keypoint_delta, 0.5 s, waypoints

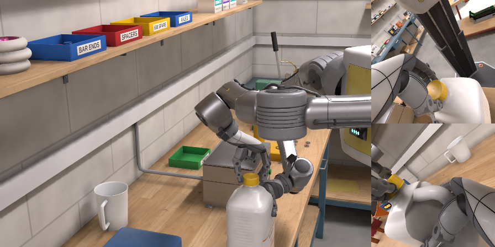R 172 693 1299, -33 27 -91, -91 15 38, 104, tips 8 -13 131, 25 119 132, 7 116 134, -11 120 128. L 168 582 1294, 0 100 1, -97 0 -25, 39, tips 14 -22 134, 26 -77 135, 7 -77 135, -11 -46 60. Camera 853, -1 31 95, 100 3 0

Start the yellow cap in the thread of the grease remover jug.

R500500500496499502505499498t500534503i499469507m500482502r499494502 L500502500514499507486499494t501470491i498516496m500512496r500501501
